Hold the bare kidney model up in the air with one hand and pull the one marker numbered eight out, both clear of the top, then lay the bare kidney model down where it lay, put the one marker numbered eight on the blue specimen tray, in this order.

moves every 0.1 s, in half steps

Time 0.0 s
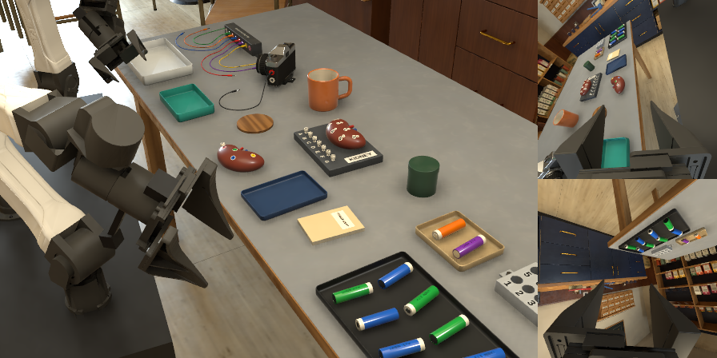C534 R474637398578558478539481590075 L415638565562546436422540452075

hold
R503496508497492501500
R509490519496480505500
R516484530492468508500
R526478541489454511500
R532472548486446514500
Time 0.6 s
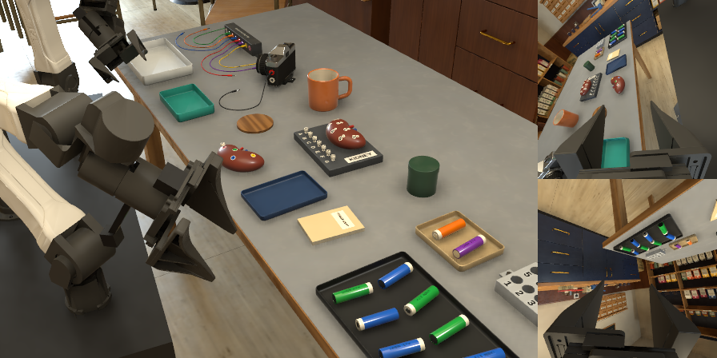C534 R477636401578561486529484594075 L415638565562546436422540452075

R534472553484440513500
R534472555483438515500
R531476556484438517500
R532476554484438517500
R531474556483438515500
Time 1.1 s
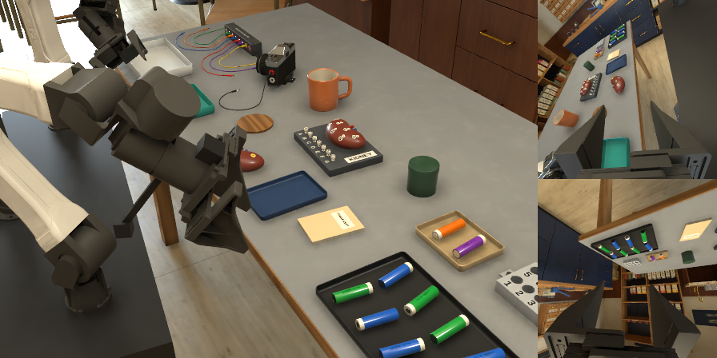C534 R484632410574567506498493600075 L415638565562546436422540452075

R530476558484438513500
R529478560485436511500
R531482562487436512500
R532486565487436510500
R534490570487436510500
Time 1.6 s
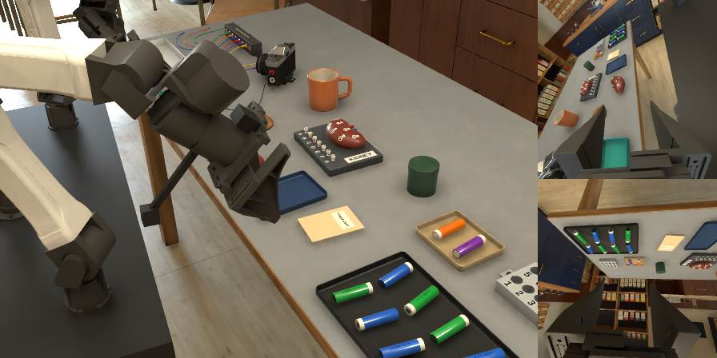C534 R491628419564573524465500594075 L415638565562546436422540452075

R532492574488434508500
R533494578489434506500
R532496580491434507500
R529498581491434505500
R527498581491434505500
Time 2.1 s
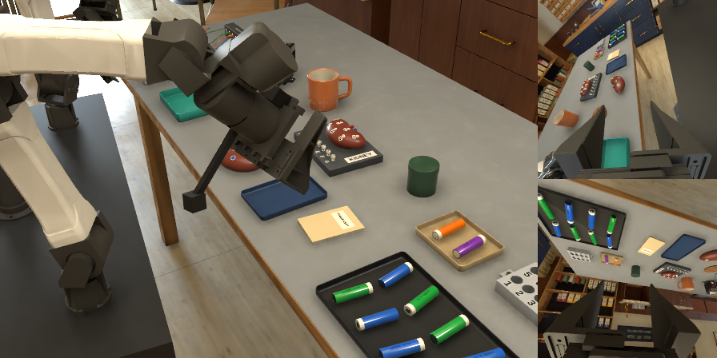C534 R498628432549577540435503576075 L415638565562546436422540452075

R525500582491434505500
R523502585494434504500
R521506591494434504500
R519512596497434503500
R515516601497434503500
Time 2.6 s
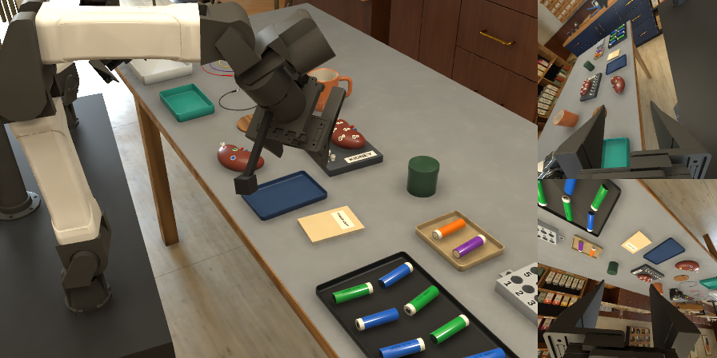C534 R503629447532580551413504549075 L415638565562546436422540452075

R511518604497434501500
R508522607499434502500
R503524607501434503500
R499528608501434503500
R493532607501434503500
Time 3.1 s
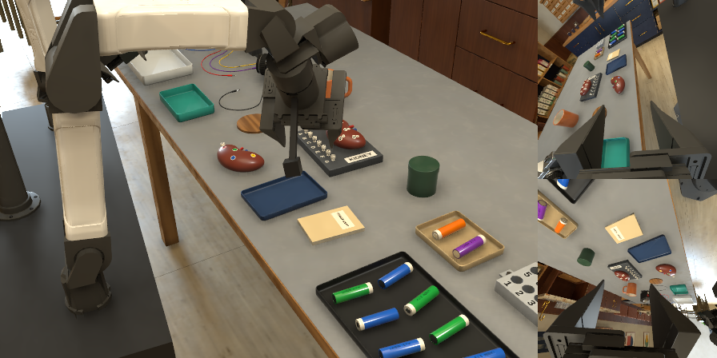C534 R506633464512581557401503516075 L415638565562546436422540452075

R487534609504434502500
R482538612504434502500
R477540614506434502500
R472542614507434503500
R466544614507434503500
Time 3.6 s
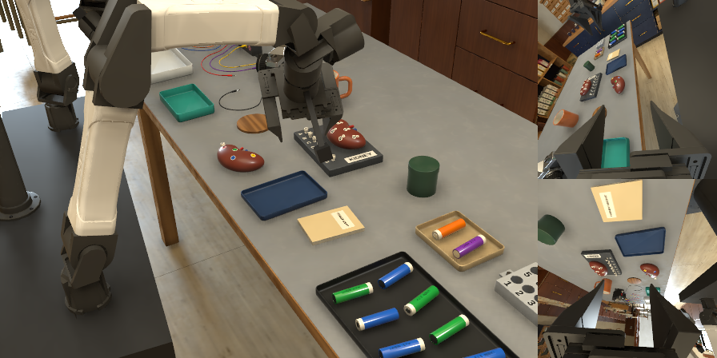C534 R504640483490581558402503480075 L415638565562546436422540452075

R457548614509434504500
R449552613511434505500
R438558613511434505500
R430564612513436505500
R425566610513436505500
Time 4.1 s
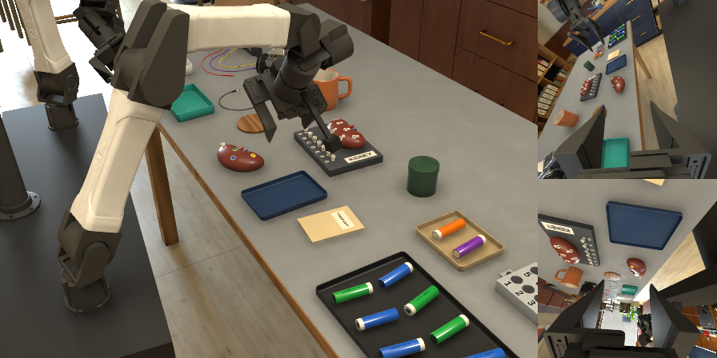C534 R496649502469578554415503447075 L415638565562546436422540452075

R422568606512438507500
R421566604512438507500
R425564597511442509500
R431558588510448508500
R444546574508458506500
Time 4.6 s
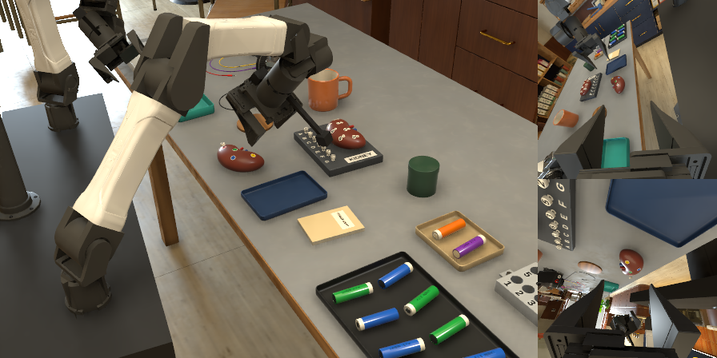C534 R485661520451575544436503423075 L415638565562546436422540452075

R459534559509470504500
R470520542507480503500
hold
hold
hold
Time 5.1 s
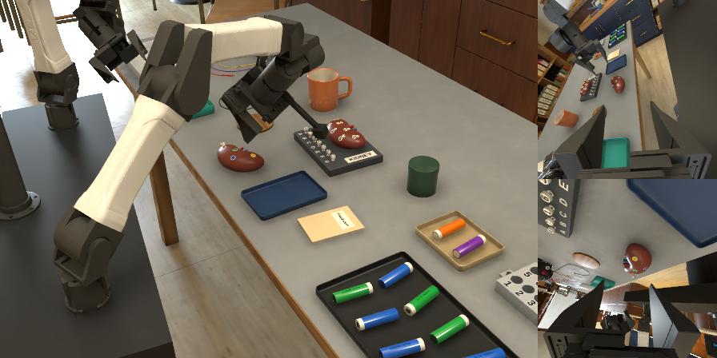C534 R482662526448574542444508418075 L415638565562546436422540452075

hold
hold
R481548499491498507500
R477570499484498507500
R468594500481498509500
R458612502478496512500
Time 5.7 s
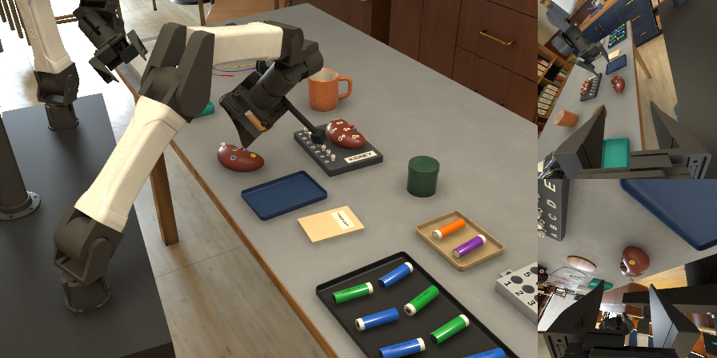C534 R481665527447574541445506417075 L415638565562546436422540452075

R454616501476496512500
R459610500479496509500
R469600496482498508500
R480588496485500505500
R493570501
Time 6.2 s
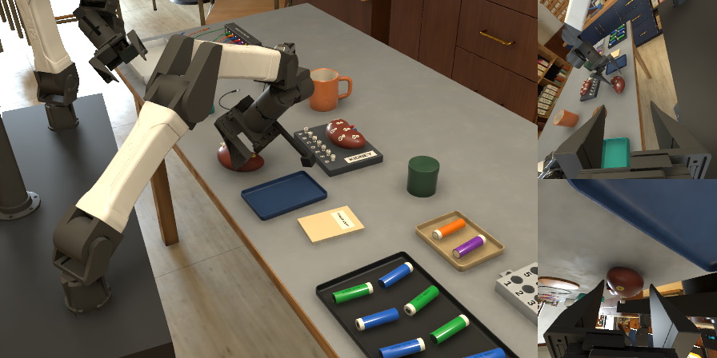C534 R475679527442574533446496416075 L415638565562546436422540452075

R502556505494502500500
hold
R500532504496500498500
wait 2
R501528503496500498460 L531498515509492499495
R502522505499500497460 L565496527517486501487
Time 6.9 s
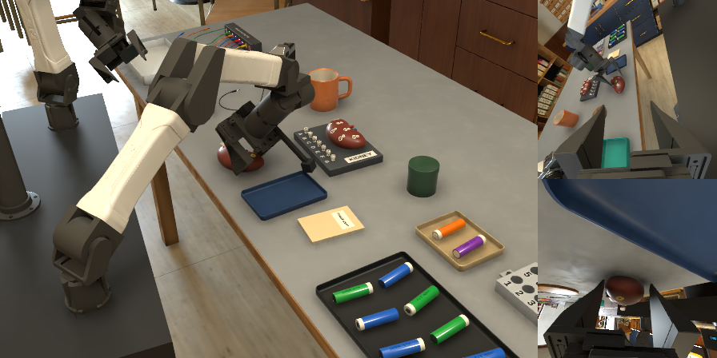C534 R476682528442574533446495416068 L415638565562546436421539452073

R508486512506504492460 L601494529530482501500
R517444522513508484490 L630484525541482500489
R526412526521514476490 L654472520547480496500
R534384527526520468490 L668464513548480494489
R549360527534526460500 L673474504549480496500
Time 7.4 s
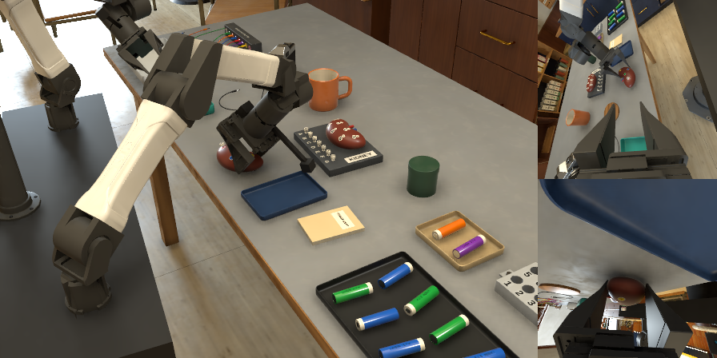C534 R477679528447576537443501418061 L431638563560559447420547462040

R568344530542530455500 L673486500547480502491
R582348527546532452500 L669494489547480502500
R589364521545532454500 L664498481547480502500
R584384511539530458500 L655502464545482501500
R575402501532528464500 L643504451543484500500
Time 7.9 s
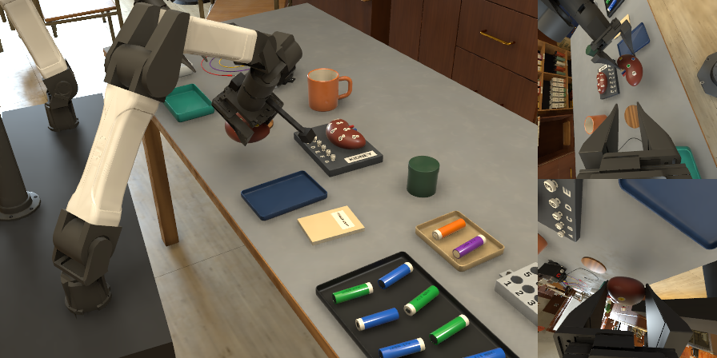C534 R485659529470576558435528429061 L456637554559571462419554476031

R560420497527522472500 L624502445538488498500
R542430498522516479500 L604502448532490496500
R529438503 L578500457523494497500
L559498468517496496500
L543496481
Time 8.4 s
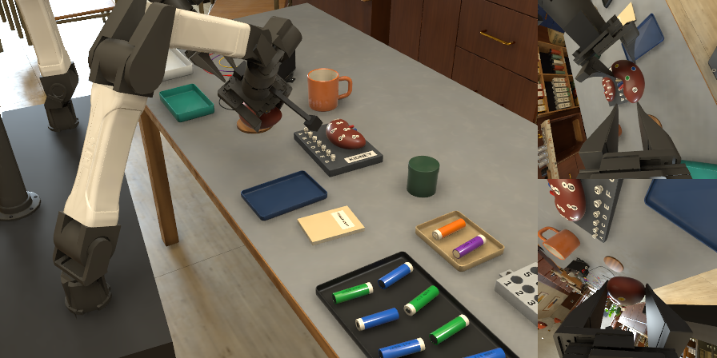C534 R490654527481575564432537437061 L471638542558577473419557486031

hold
hold
hold
hold
hold
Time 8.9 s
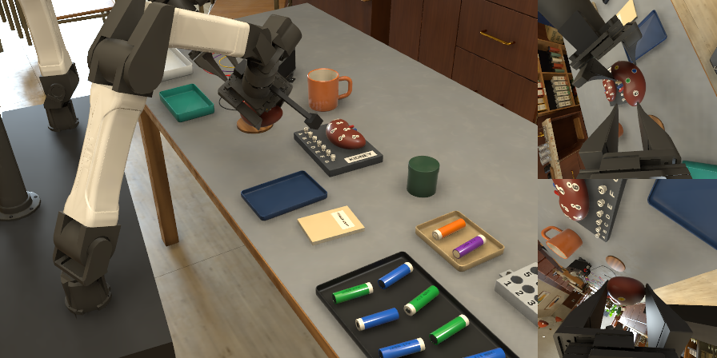C534 R490655527482575564432537437061 L472638541558578476419557486031

L519500495501500498500
L520508489500502500500
L521520485504504502500
L523528481504508502500
L527528481
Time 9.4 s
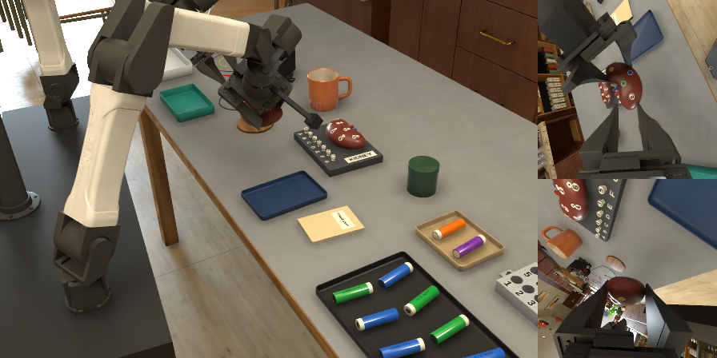C534 R490654527482575564432537437061 L473642540555580475416554487031

L532526485
L537522489502502494500
L536518491502498494500
L534516492502498496500
L528512494
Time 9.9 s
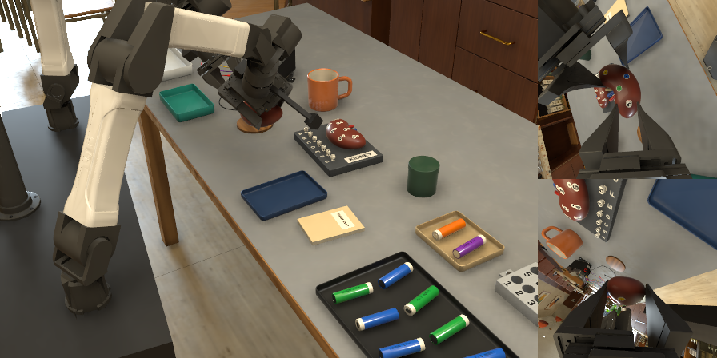C534 R490654527482575564432537437061 L475648538553581475416552489031

L524506495
hold
hold
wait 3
L504494495502498496488
L494492493500498496469
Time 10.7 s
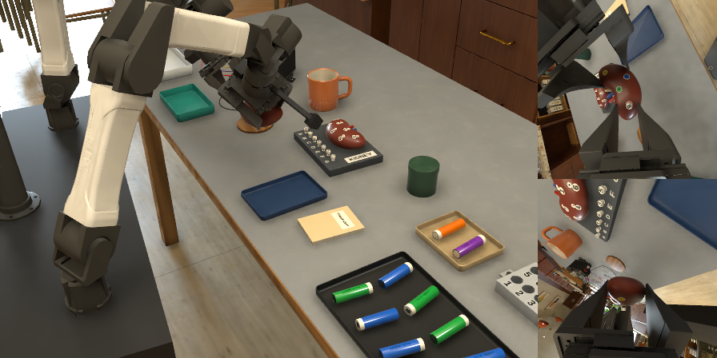C534 R490654527482575564432537437061 L476648538554580475416553488031

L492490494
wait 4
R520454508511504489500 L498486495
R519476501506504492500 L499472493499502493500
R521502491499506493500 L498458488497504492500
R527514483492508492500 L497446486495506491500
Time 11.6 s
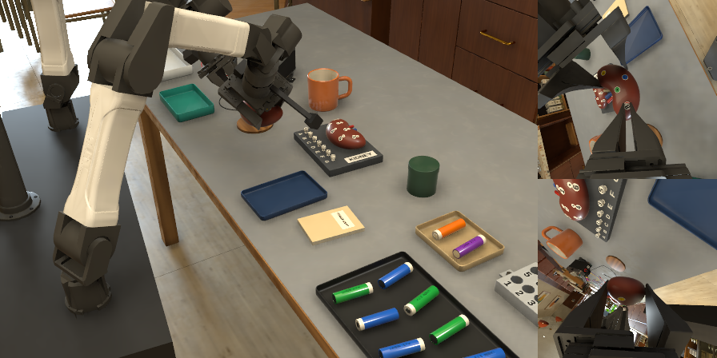C534 R490654527482575564432537437061 L475649538554580475416552488008

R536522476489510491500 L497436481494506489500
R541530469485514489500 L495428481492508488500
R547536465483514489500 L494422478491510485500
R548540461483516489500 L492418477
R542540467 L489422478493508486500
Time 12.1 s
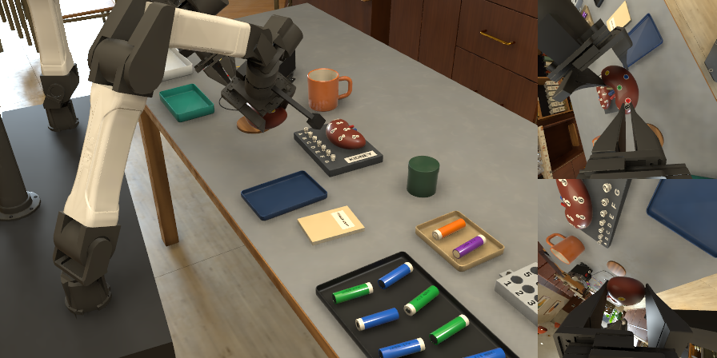C534 R493656524487578561431537438061 L474643537555578472417554488009

R523528481493508497500 L485438485495506491500
R507514499500500500500 L480454490499504497500
R493498517507496503500 L480468496501502503500
R486486524511492505500 L483476499503500503500
R485484526 L487480501
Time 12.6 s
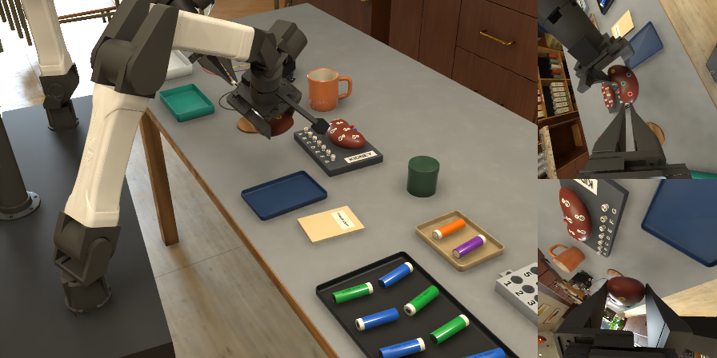C534 R495658522489580559430536438061 L472639536556578471417555488008

hold
R491486522
R493486521510496502500
R494488519
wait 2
R479498515503490510500 L495484511513512490500
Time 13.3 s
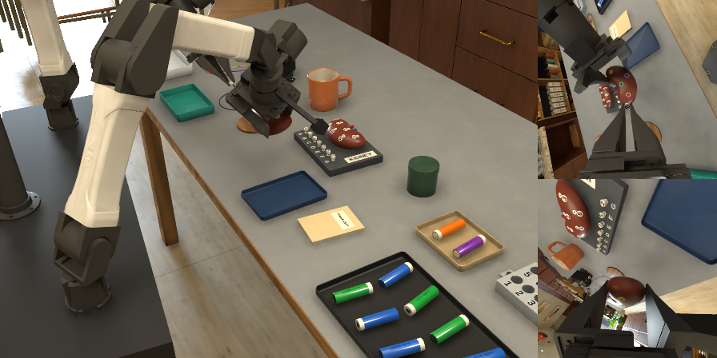C534 R493658523487579560431536438061 L471639537555579471416554488008

R461508512497484518500 L493492523522522488500
R439524512490478529500 L487516536532534485500
R421540513486472535500 L484540543540542486500
R407550516482468543500 L484548550543544485500
R399554515481466546500 L485550548545548486500
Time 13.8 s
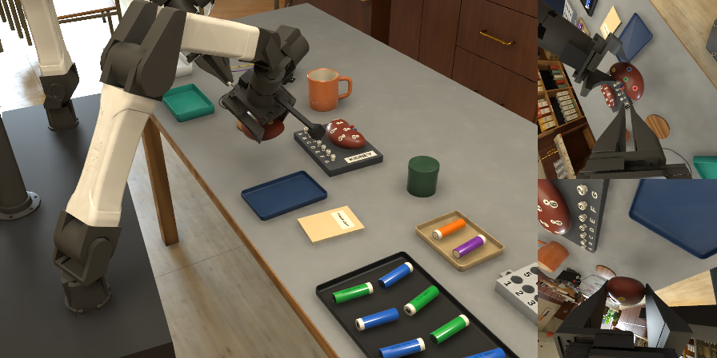C534 R488662524474580553432524431061 L470641541556579474420559508008

R403552516483466547500 L485552548545548486500
R411550515486468544500 L487548549545548484500
R427548513490472539500 L488542551544548482500
R442548511493476534500 L488538551544548482500
R461554506495482528500 L489530552545548480500
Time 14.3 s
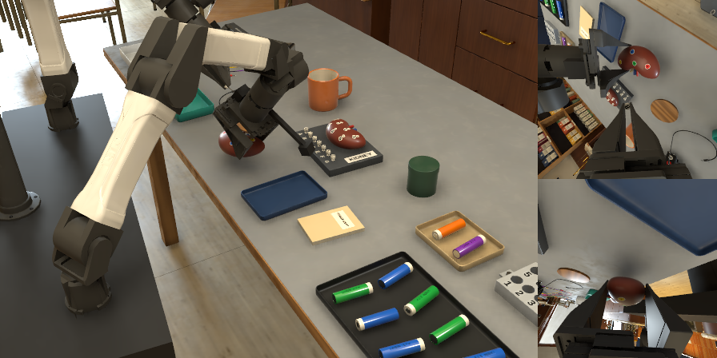C534 R477673526450578539441502419061 L467646547557579477431561540008

R480558502495486524500 L490522550546546478500
R490554504 L489512543542546476500
R498544510501492513514 L487504538537544474500
R497524512 L489498532529534477500
L491492527521526481500
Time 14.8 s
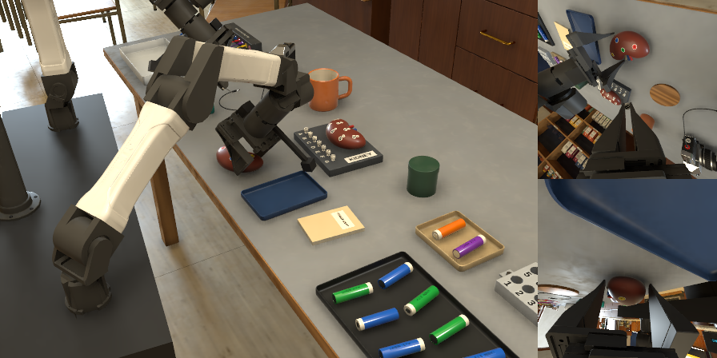C534 R475683526442575532445493416075 L465649554559578480449555566008

R496502509506498507500 L495490517
hold
R493514497
hold
hold
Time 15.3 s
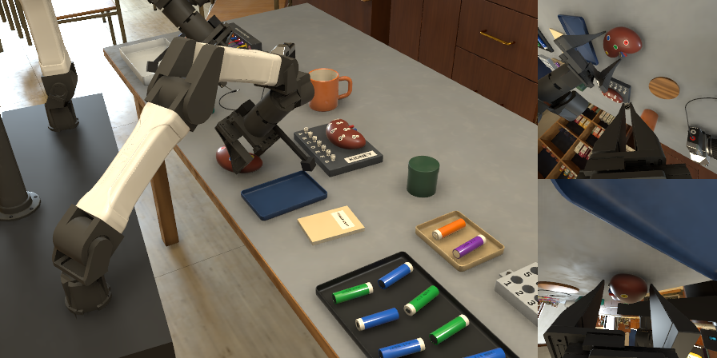C534 R476681528442574534446496416075 L465649556561577480456553572008

hold
R493494495497500507500 L508512490511506494500
R494470493 L523526475521512491500
R508432501506506500500 L546524452530518484500
R529396508519510491500 L568520430537526478500
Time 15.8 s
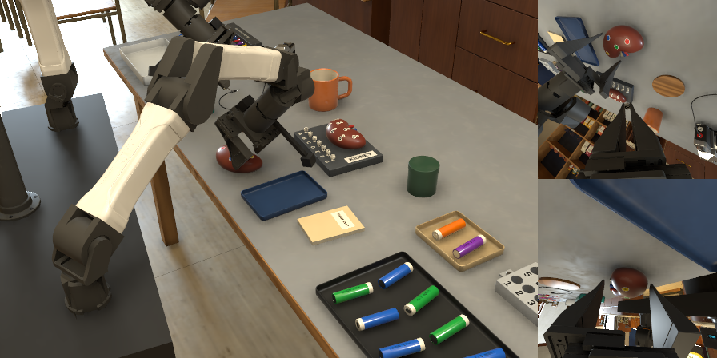C534 R476678528441574534446495416075 L467650552563576482462550577008

R547384485522516488500 L574524414540530477500
R571368460525520482500 L577524408542534476500
R594378430524522478500 L579520407544534473500
R607406403519522475500 L580518405543536470500
R606442379510518476500 L576520404542536472500
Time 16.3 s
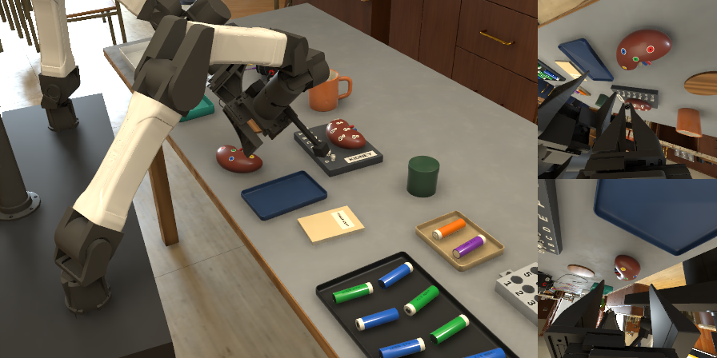C534 R487660518453574547437509423075 L475657533565574483484535592008

R599468364503514477500 L573526402543536474500
R592470356498512480500 L569526401542536476500
R587458356497510481500 L569524396542538476500
R589438368500512478500 L564526397540538476500
R587428382503512477500 L562528398540536477500
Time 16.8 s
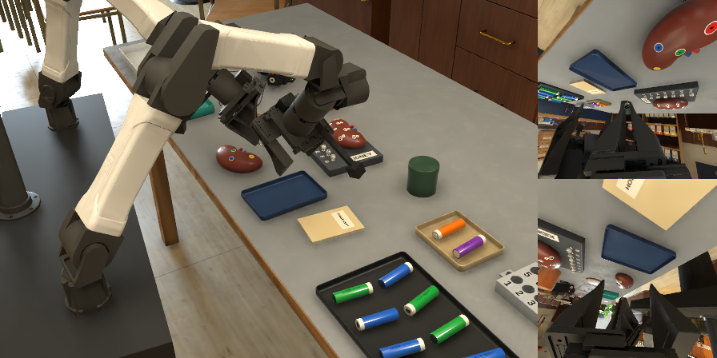C534 R504659493464578551428512431075 L484663513567572483509515598008

R580428405505510476500 L556530406534534480500
R570432429507508477500 L549528418529528482500
R549442455506504481500 L539522436521522485500
L532514453
L528506468510508491500
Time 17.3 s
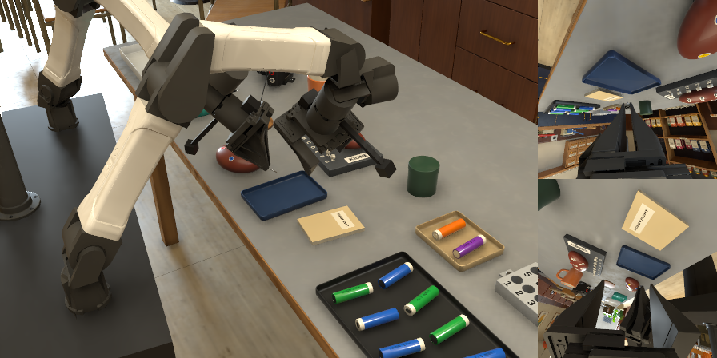C534 R513653483472579555425518436075 L488668500569570481525501597008

L524500479
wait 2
L511504494504502495500
L509504493
hold
L509508493503502497500
L509524495503502503500
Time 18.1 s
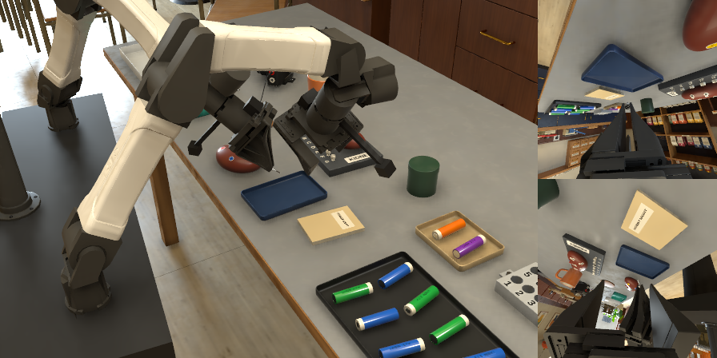C534 R513653482472579554425518436075 L490667499570569482526500597008

L512546498503504510500
L520566498503504514500
L529578497
L535574495501502509500
L536564497498502504500
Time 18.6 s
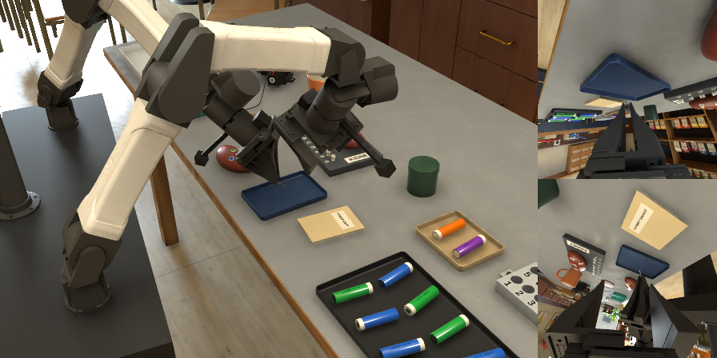C534 R513653482472579554425518436075 L493675498567572481527500596008

L519564506500500504500
L503562510502502505500
L499548508
L496542509
L494542510502502505500
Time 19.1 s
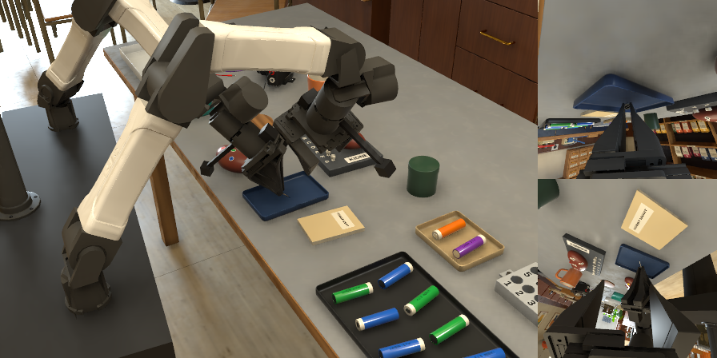C534 R513653482472579554425518436075 L494681498566573482527500596008

hold
hold
L488542513503502508518
hold
hold
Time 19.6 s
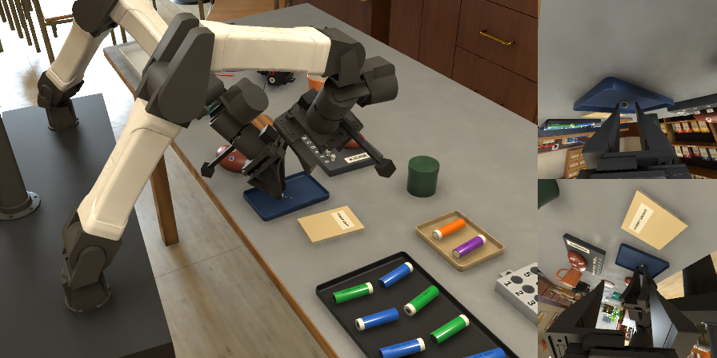C534 R513653482472579554425518436075 L495682498566573482527500596026

hold
L491526511
L494490508501500503500
L494448508501500503512
L477418510501498503500
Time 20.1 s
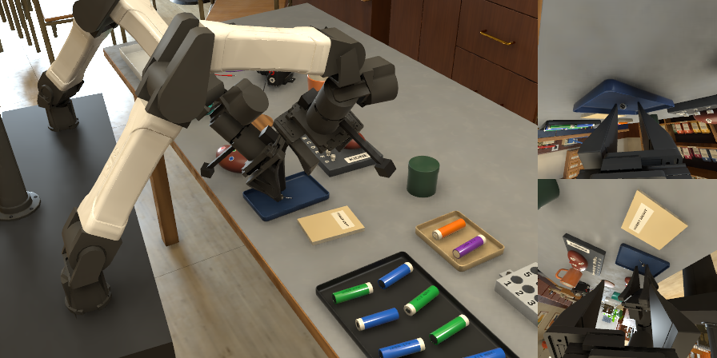C534 R513653482472579554425518436075 L494682499565574482527500596038

L457392515503496503530
L442366515
L432360518499496497513
L430384517501496498500
L434420514502498501500
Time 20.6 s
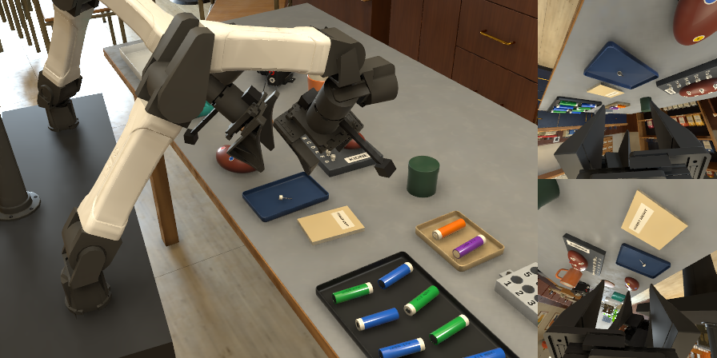C534 R513653482472579554425518436075 L487660500568571481526501596074

L447460513
L460490514
hold
hold
hold
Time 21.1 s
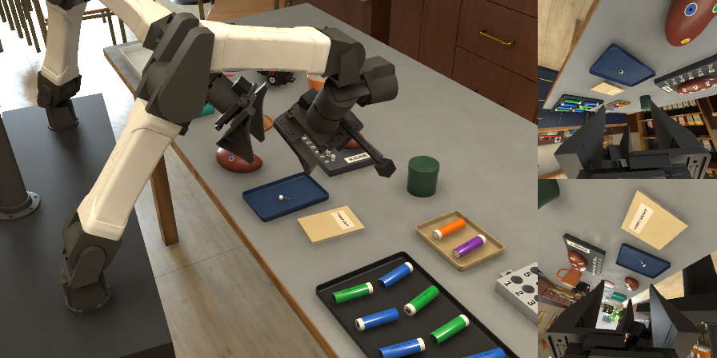C534 R513653482472579554425518436075 L483658501566573482526500596074

hold
hold
hold
hold
hold
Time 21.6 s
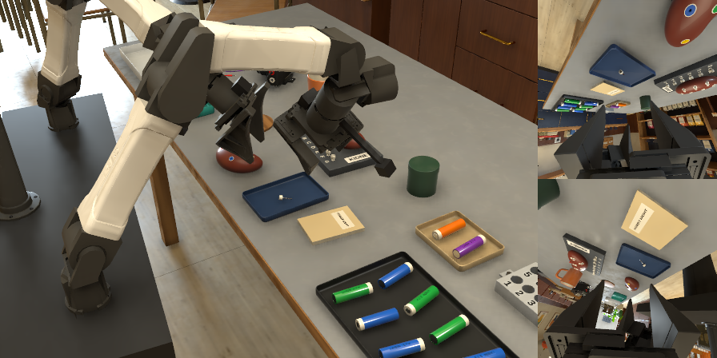C534 R513653482472579554425518436075 L483658501566573482526500596074

hold
hold
hold
hold
hold
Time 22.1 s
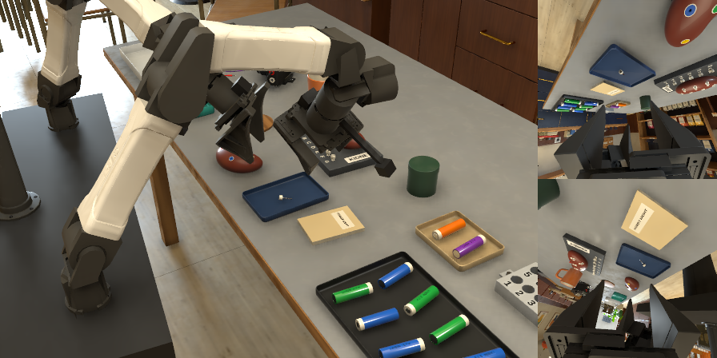C534 R513653482472579554425518436075 L483658501566573482526500596074

done
